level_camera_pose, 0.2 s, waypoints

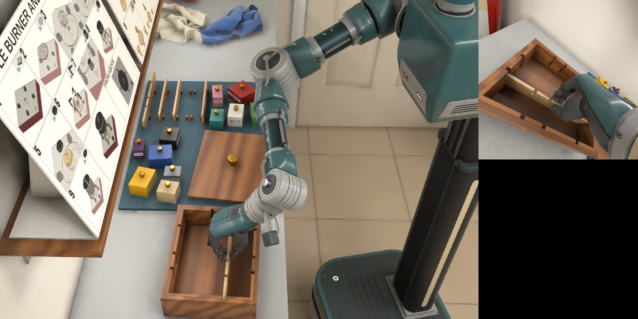R -26 992 727, -2 100 -1, -100 -2 8, 2, tips 15 38 124, 24 55 126, 6 55 125, -10 40 59, -20 36 58. Base. Camera 1043, 0 70 72, 100 0 0
R494748432498600499400498508002t500500500i500500500m500500500r500500500l500500500 B500500500

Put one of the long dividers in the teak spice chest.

R494747432497600500400497508003i500502500m500502500l502501500
